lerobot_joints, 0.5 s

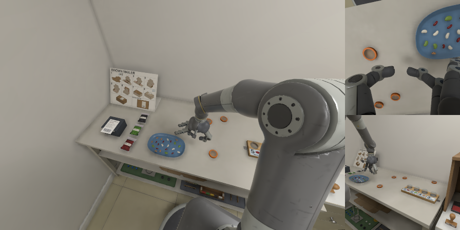R joints -24 22 13 114 -21 52 -64, 457 276 100, 1 0 -100, -3 100 0, 27, tips 0 -30 157, 30 120 161, 0 20 160, -30 124 157. Torso joints 695. Base. Camera 10 195 764, 60 33 -73, 48 -88 0
{"j1.pos": -23.7, "j2.pos": 21.6, "j3.pos": 13.3, "j4.pos": 114.0, "j5.pos": -21.4, "j6.pos": 52.1, "j7.pos": -63.7, "grip.pos": 18, "thumb_x.pos": 0.0, "thumb_y.pos": -30.3, "thumb_z.pos": 157.0, "index_x.pos": 30.3, "index_y.pos": 120.4, "index_z.pos": 160.8, "middle_x.pos": 0.0, "middle_y.pos": 20.4, "middle_z.pos": 160.3, "ring_x.pos": -30.3, "ring_y.pos": 124.4, "ring_z.pos": 157.3, "t1.pos": 695.0, "forward.pos": 0.0, "left.pos": 0.0, "turn_left.pos": 0.0}

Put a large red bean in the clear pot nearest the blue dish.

{"j1.pos": -33.6, "j2.pos": 27.6, "j3.pos": 18.3, "j4.pos": 105.9, "j5.pos": -26.1, "j6.pos": 55.8, "j7.pos": -62.9, "grip.pos": 14, "thumb_x.pos": 0.0, "thumb_y.pos": -24.7, "thumb_z.pos": 158.1, "index_x.pos": 30.3, "index_y.pos": 124.4, "index_z.pos": 156.9, "middle_x.pos": 0.0, "middle_y.pos": 17.9, "middle_z.pos": 159.3, "ring_x.pos": -30.3, "ring_y.pos": 123.7, "ring_z.pos": 157.5, "t1.pos": 695.0, "forward.pos": 0.0, "left.pos": 0.0, "turn_left.pos": 0.0}
